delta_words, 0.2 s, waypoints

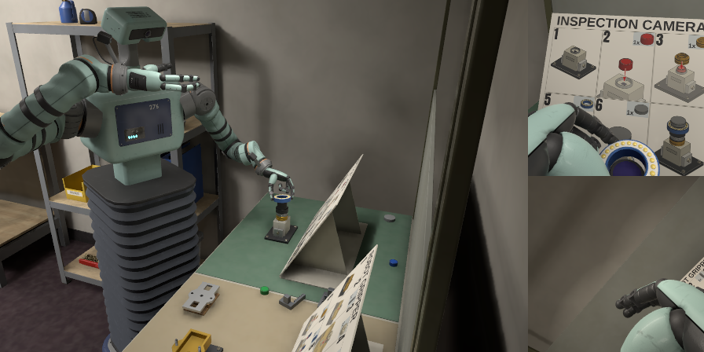R -182 143 941, 69 -5 72, 71 22 -67, 81, tips 13 -10 103, 18 89 104, 3 90 105. L 65 600 1276, 8 68 -73, -99 0 -11, 35, tips 13 -6 105, 13 -69 105, 6 -38 53. Base. Camera 1589, 0 38 92, 100 0 0

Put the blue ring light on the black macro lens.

R right 0 L down 2 near 1 tipaway 3 close 15t501482499i501515498m500500501 B500500500
